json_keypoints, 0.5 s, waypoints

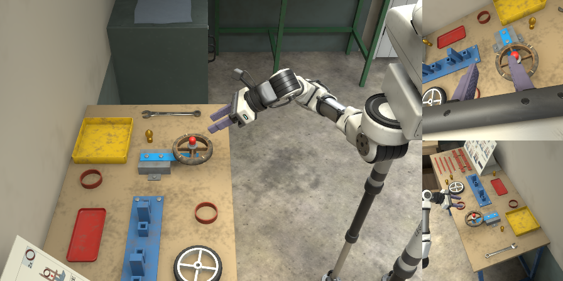R 673 -93 222, 80 -3 -60, -12 -99 -12, 48. Base. Camera 698 799 1013, -1 -72 -69, -100 2 0
{"arm": {"points": [577.0, -89.5, 293.1, 677.4, -59.0, 225.7, 669.3, -126.1, 217.6]}, "base": [0.0, 0.0, 0.000]}

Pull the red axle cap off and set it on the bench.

{"arm": {"points": [623.4, -104.4, 232.8, 725.8, -98.2, 162.3, 708.4, -161.9, 162.4]}}
